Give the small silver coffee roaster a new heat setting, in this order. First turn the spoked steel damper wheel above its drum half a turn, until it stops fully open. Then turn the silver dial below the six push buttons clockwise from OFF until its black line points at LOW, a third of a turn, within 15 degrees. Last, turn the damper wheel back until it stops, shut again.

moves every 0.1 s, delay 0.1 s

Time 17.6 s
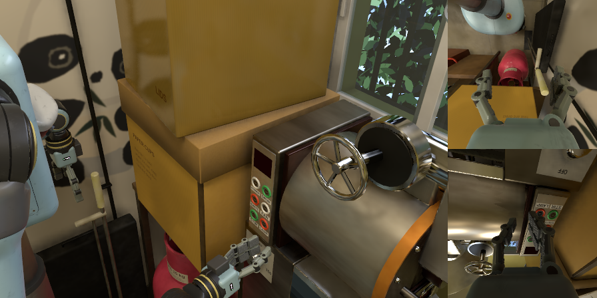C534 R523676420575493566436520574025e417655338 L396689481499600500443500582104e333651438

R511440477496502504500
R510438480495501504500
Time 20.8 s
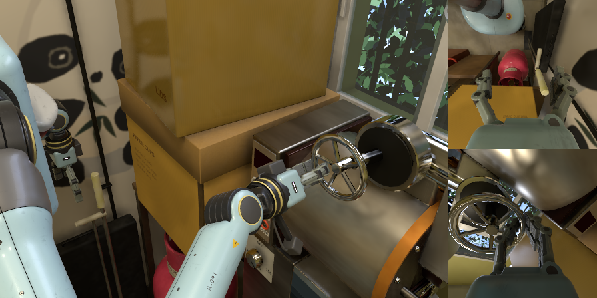C534 R542617410569516571438563546011e466626300 L396689481499600500443499582104e333651438

R508513487464499477500
R511512482457499473500
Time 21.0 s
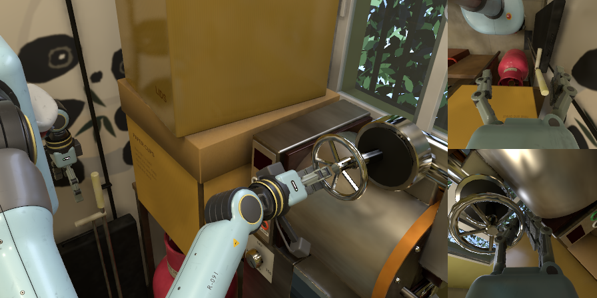C534 R544619408571520567447577534011e466625300 L396689481499600500443499582104e333651437

R513508479453499470500
R514503478452499469500
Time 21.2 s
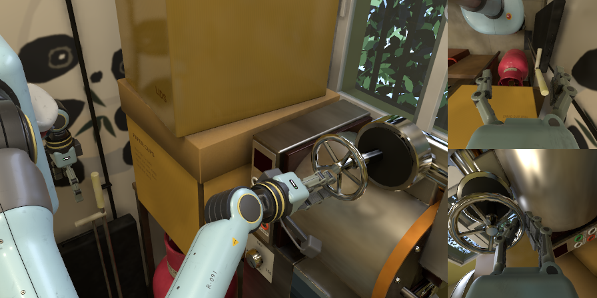C534 R546621405575524561463592510011e466626301 L396689481499600500443499582104e333651437

R514497478452499468500
R513491479452500468500
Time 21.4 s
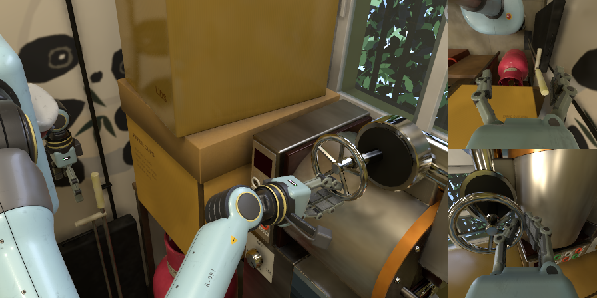C534 R549622400581525553484596478011e466627301 L396689481499600500443499582104e333651437

R511486480452500468500
R509481483453500469500
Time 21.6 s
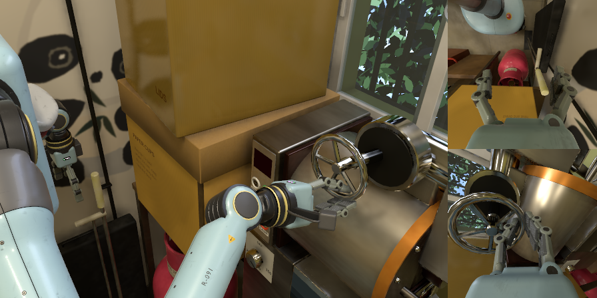C534 R552621396586522545505585448011e466628302 L396689481499600500443499582104e333651437

R506478487454499469500
R504475491454499469500
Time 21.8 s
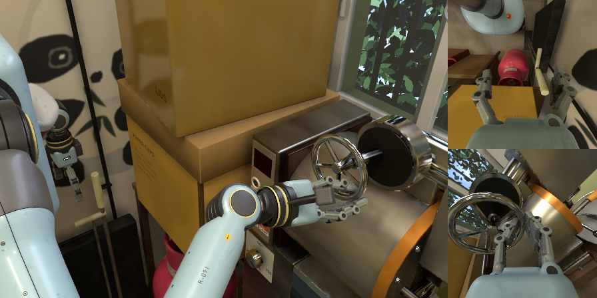C534 R555617393591517538521561424011e465629303 L396689481499600500443499582104e333651437

R501474495456499470500
R498474499458498471500
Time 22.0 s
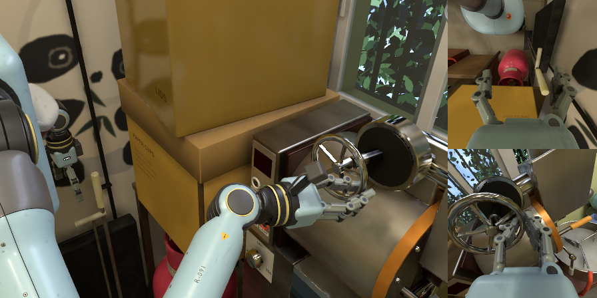C534 R556613390594508534530529409011e465630304 L396689481499600500443499582104e333651437

R496476502462498474500
R494479505467498477500
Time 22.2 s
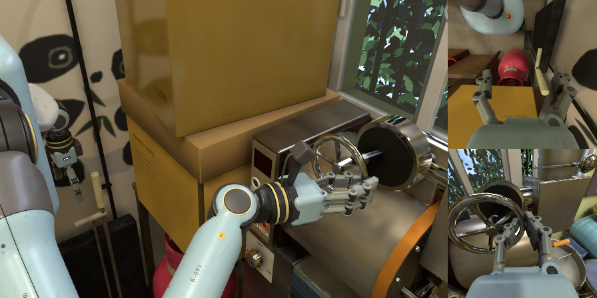C534 R557608390595499533532495406010e464630304 L396689481499600500443499582104e333651437

R493483506473499481500
R493487506478499485500
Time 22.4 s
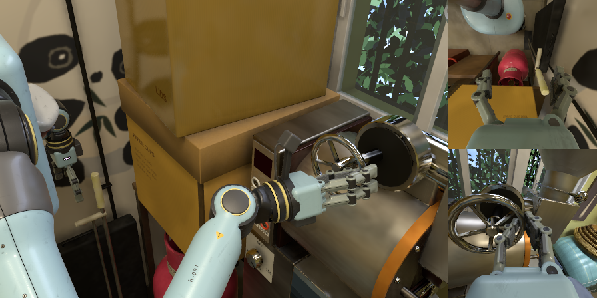C534 R556604390594492534529468410010e464630304 L396689481499600500443499582104e333651437

R494491506483499489500
R494494505488499492500
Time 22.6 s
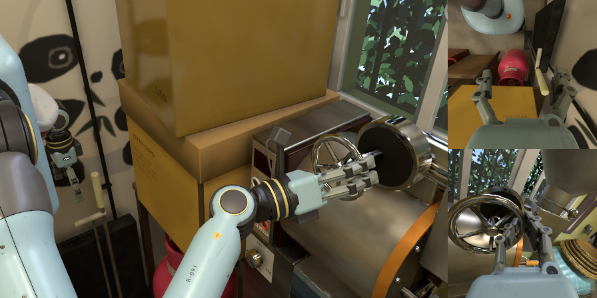C534 R555601391593486535525451416010e464631304 L396689481499600500443499582104e333651437

R495497503494499496500
hold
